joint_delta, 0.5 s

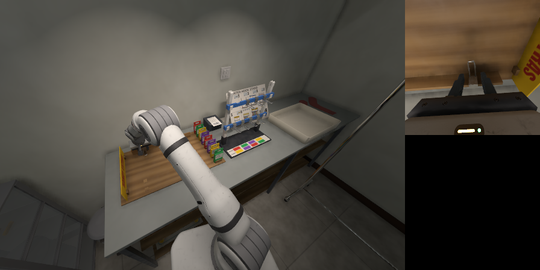R joints -32 49 80 -14 31 30, 681 353 62, 35 8 -93, -21 98 0, 39. Torso joints 526. Base. Head -14 41. Camera 6 130 715, 73 -18 -66, -24 -97 0

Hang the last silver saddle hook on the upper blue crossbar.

R502514498493481506491 B500500500 E500500
